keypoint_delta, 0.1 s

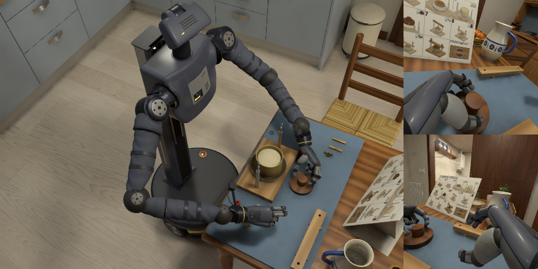R 173 1403 692, 58 70 41, 81 -45 -38, 54, tips 15 12 124, 23 81 125, 6 81 125, -10 40 66, -21 39 59. L 313 1472 864, -45 61 -65, -82 0 58, 54, tips 15 -12 124, 24 -81 125, 6 -81 125, -10 -40 66, -22 -39 60. Base. Camera 2295, -6 79 60, 100 8 0

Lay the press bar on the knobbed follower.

R500500500t500500500i500500500m500500500r500500501l500500500 L499503500496501503504501498t500500500i500500500m500500500r500500499l500500500
